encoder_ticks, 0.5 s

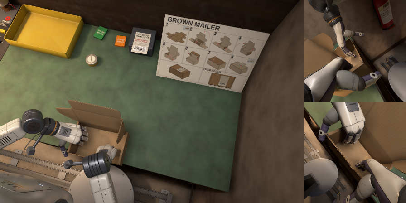R joints -26 12 -31 127 -6 -86 15, 213 -98 922, -41 -12 -91, 87 26 -42, 96, tips 15 -12 123, 21 106 124, 4 106 125, -13 106 122, -28 104 102. L joints -5 30 -40 111 54 -59 -55, 278 42 909, 0 -11 -99, -2 99 -11, 23, tips 83 -17 103, 21 -55 126, 4 -55 126, -12 -55 122, -27 -57 109. Torso joints 925. Base. Camera 208 -292 1871, 32 7 -94, 25 -97 1
1748,2188,1701,3488,1975,1066,2222,96,15,-12,123,21,106,124,4,106,125,-13,106,122,-28,104,102,1991,2391,1596,3314,2659,1382,1418,23,83,-17,103,21,-55,126,4,-55,126,-12,-55,122,-27,-57,109,925,0,0,2048

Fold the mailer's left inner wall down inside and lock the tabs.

1757,2185,1708,3466,1989,1049,2218,96,15,-12,123,21,106,124,2,117,124,-12,106,122,-28,104,102,1953,2415,1633,3254,2931,1493,1187,24,83,-17,104,21,-54,126,3,-55,125,-12,-54,121,-27,-56,108,925,0,0,2048
